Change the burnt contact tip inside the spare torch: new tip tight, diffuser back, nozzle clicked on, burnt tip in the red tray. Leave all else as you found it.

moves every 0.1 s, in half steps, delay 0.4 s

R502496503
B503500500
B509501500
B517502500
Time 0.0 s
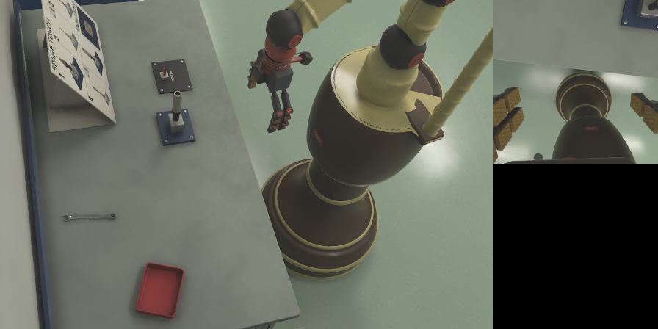C557 R550784471499600500458500591132e631671521

R496500501 B526503500
B532503501
B536504501
B538504500
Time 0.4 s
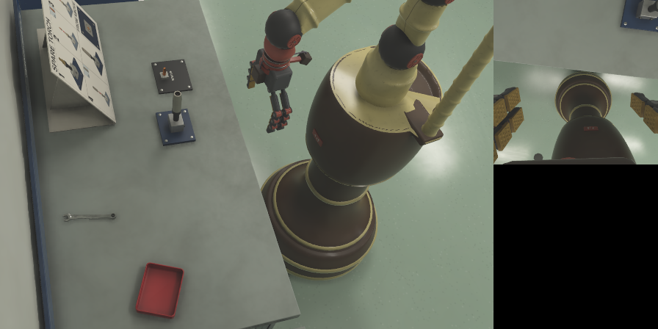C557 R547784470499600500458500591132e628671519

B538504500
B534504501
B529503501
R505496504 B522502500
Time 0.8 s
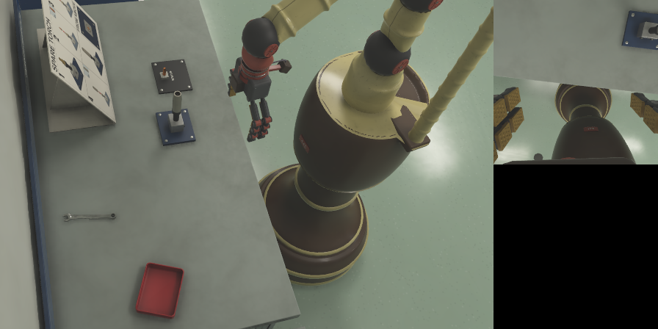C557 R533784461500600500458500591132e615671511

B513501500
hold
hold
hold
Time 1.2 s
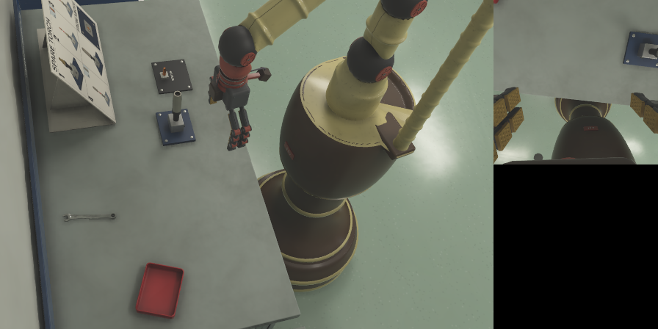C557 R523784455500600500457500590132e605670505

hold
hold
R486500529499502498460
R472502562499506498460
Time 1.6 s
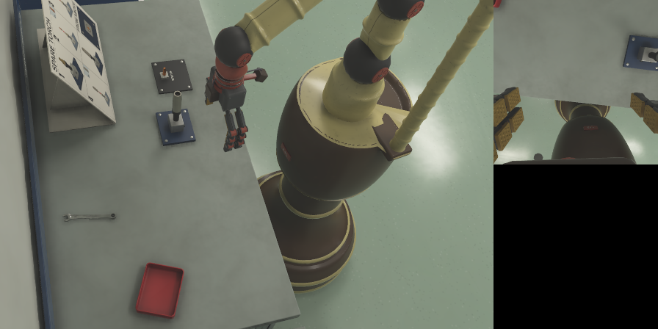C557 R523784455499600500457500590132e604670504

R459504593500510500460
R448508609500510500500
R444510617501512502500
R444510617503512501500
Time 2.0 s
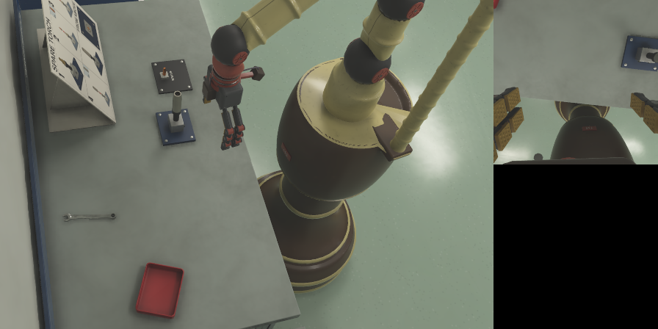C557 R519785460500600500459501591132e602671505

R445510612504512502460
R448508605504510502460
R460506584503508501460
R472504559503506501460
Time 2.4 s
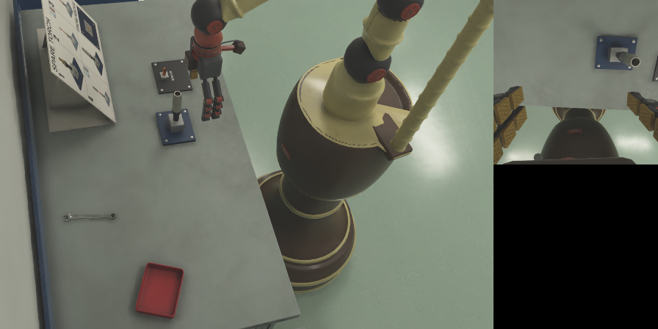C557 R507787483501600498467502594118e597672509

R488502529504504502460
R498498508502502503468
hold
hold
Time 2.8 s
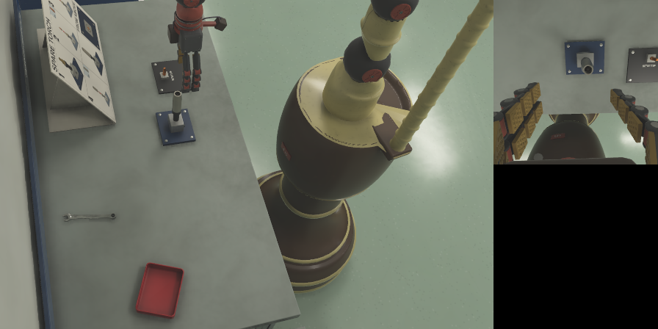C557 R498789501502600499473502596082e590673512

hold
hold
hold
hold
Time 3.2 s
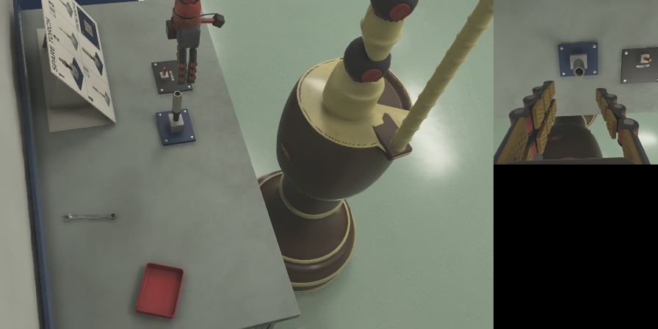C557 R497789502500600499474501597050e591673513

R503494501
hold
R503494501
hold
hold
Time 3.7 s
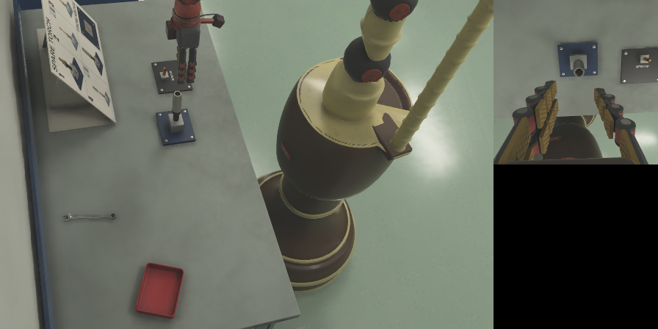C557 R497789502500600500474500597050e591673513

R499520503500474500500
R496544505500446500500
R493568504500422500500
R491576504500408500500
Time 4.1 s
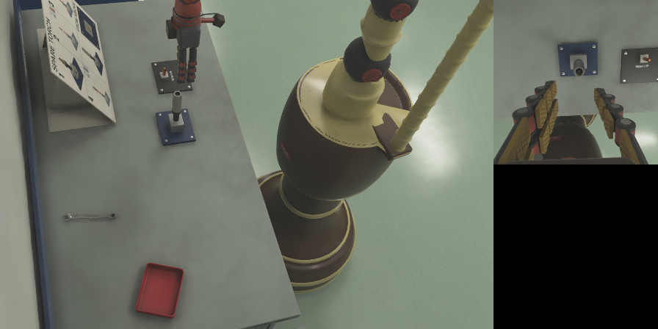C557 R497789502500600500474500597050e591673513

R494576506500414500500
R496562505499432503500
R499550503499458503500
R503544501498478501500
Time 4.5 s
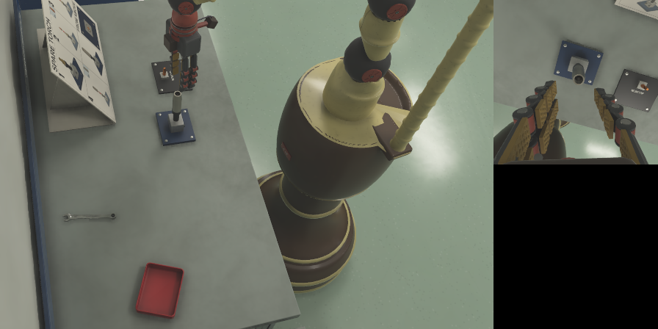C557 R495802503501600500429501570050e583677512

R503544501500492500500
R503542501
R502538499
R504534499500500500460
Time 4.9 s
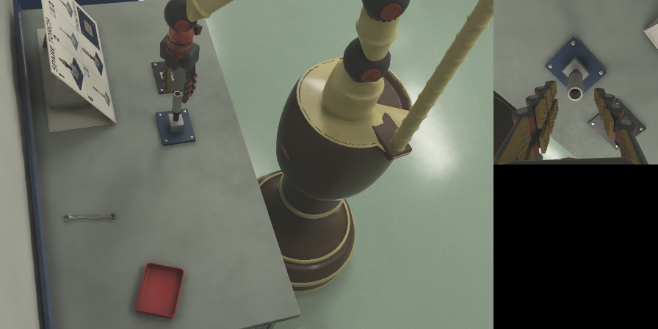C557 R494815504501600500409501541050e576681512

R503520501499500503460
R503504501499500503460
R503496501
R503496501500500500460
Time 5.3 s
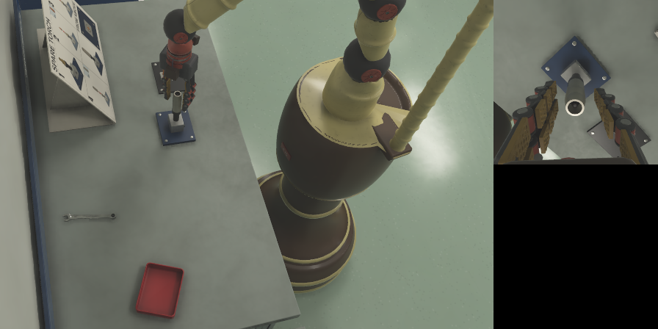C557 R494824504501600500408501540050e571684511

R500496500500500500461
hold
hold
hold
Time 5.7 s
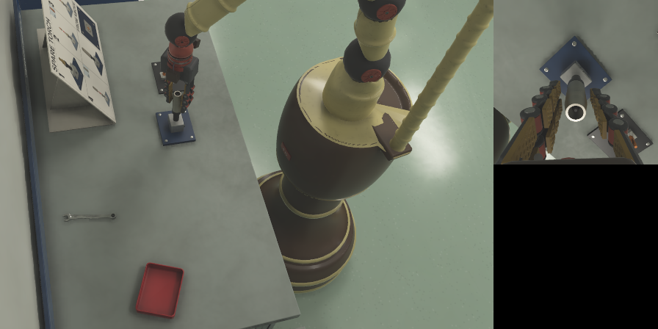C557 R495825504500600500408500540031e571684511

hold
hold
hold
R503496501500528500500
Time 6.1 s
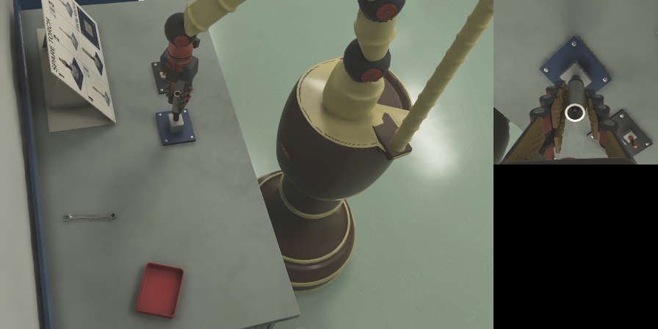C557 R494825504500600500408500540024e571684511

R503494501500558500500
R503494501500582500500
R503492501501596502500
R502490499503602501500
R500490500502604499500
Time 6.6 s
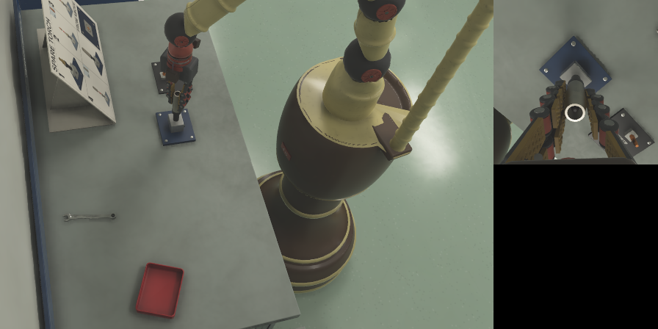C557 R494825504500600500415500552024e571684511

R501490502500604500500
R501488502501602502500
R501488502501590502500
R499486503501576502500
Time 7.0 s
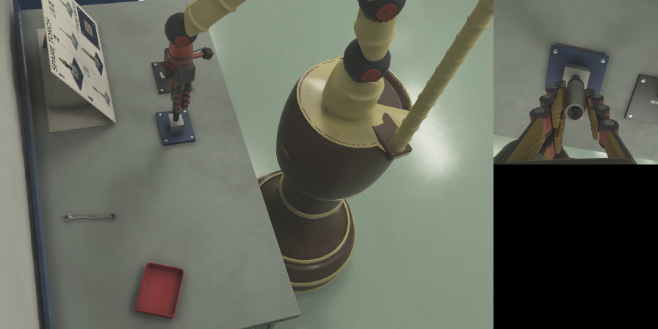C557 R495824503501600501468500595024e571684511

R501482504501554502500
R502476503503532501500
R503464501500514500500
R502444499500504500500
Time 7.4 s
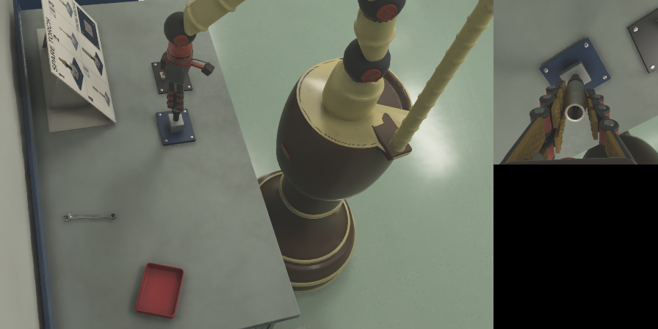C557 R495823503501600500537500593024e572684511

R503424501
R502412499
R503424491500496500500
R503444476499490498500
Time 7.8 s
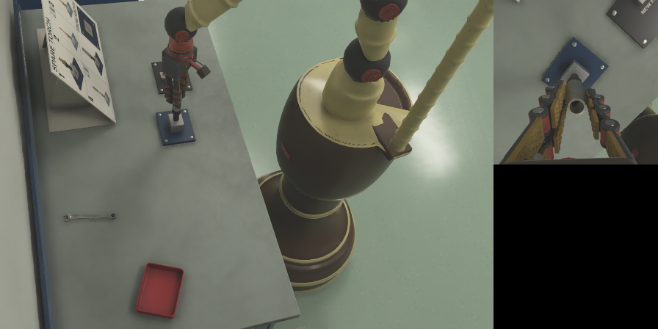C557 R494817504500600500556500583025e576681512

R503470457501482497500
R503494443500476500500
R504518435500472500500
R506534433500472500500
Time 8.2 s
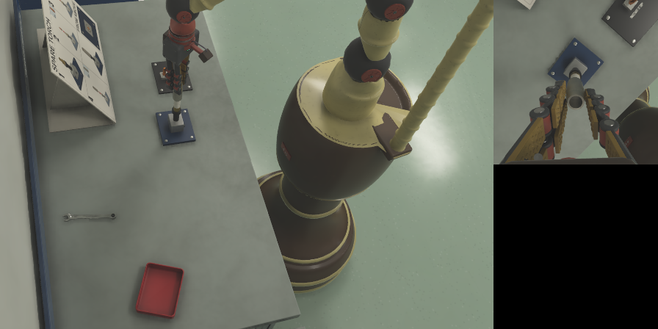C557 R495802502500600500554500584024e584677511

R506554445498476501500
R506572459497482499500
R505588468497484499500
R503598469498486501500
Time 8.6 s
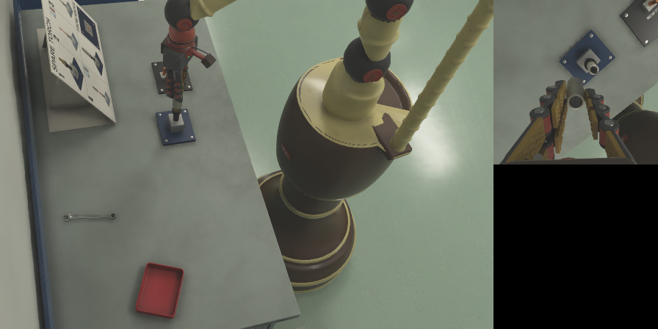C557 R495802490501600501538499593024e581678507

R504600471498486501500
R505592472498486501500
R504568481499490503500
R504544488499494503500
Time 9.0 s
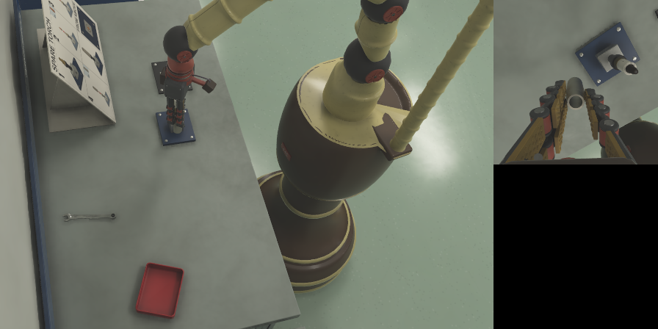C557 R496819480501600501524499597024e572685501

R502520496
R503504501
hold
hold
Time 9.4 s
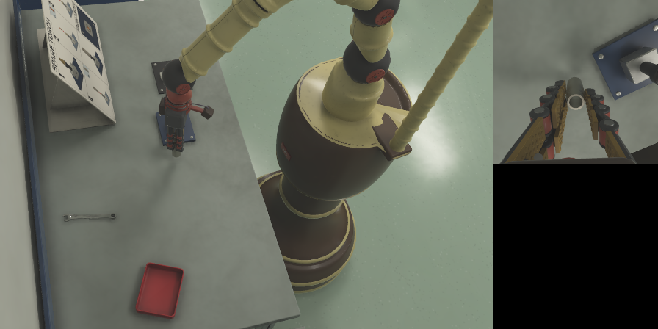C557 R496837475501600501516499599024e564692496

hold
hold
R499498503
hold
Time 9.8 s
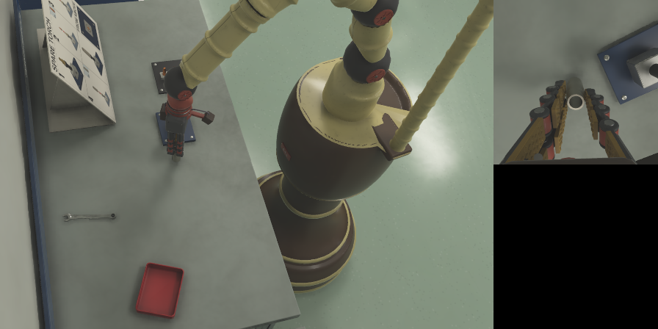C557 R497839474500600501515499599024e563692496

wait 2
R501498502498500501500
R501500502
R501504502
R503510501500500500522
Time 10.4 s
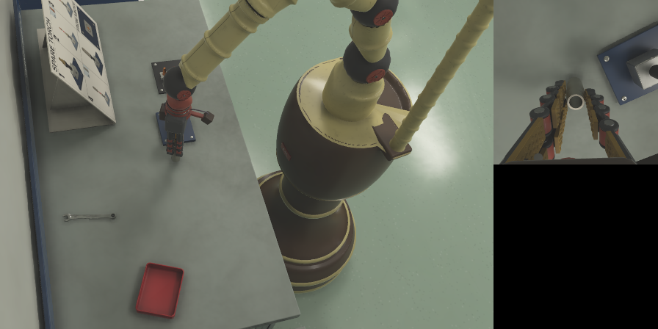C557 R496839474500600501516499599024e563692496

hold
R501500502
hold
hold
